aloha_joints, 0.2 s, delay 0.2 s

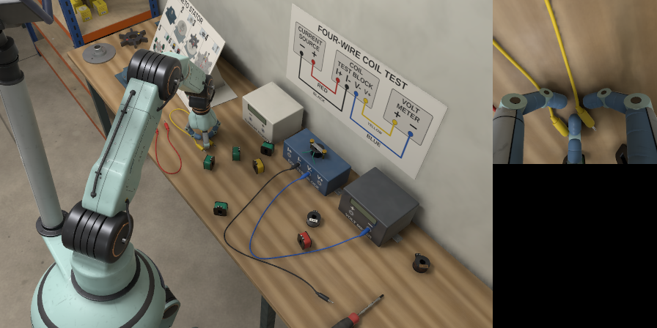R joints -34 45 88 -7 40 94, 445 319 1, 1 1 -100, 57 -82 0, 25, tips 0 -20 133, 18 10 132, -18 10 133. Torso joints 265. Base. Camera -86 -629 1173, 38 51 -77, 80 -60 0
[-0.592, 0.778, 1.543, -0.127, 0.694, 1.643, 0.18, 0.000, -0.020, 0.133, 0.018, 0.010, 0.132, -0.018, 0.010, 0.133, 0.265, 0.000, 0.000, 0.000]

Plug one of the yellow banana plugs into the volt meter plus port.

[-0.592, 0.780, 1.545, -0.127, 0.688, 1.644, 0.07, 0.000, -0.013, 0.132, 0.011, 0.006, 0.132, -0.011, 0.007, 0.132, 0.265, 0.000, 0.000, 0.000]
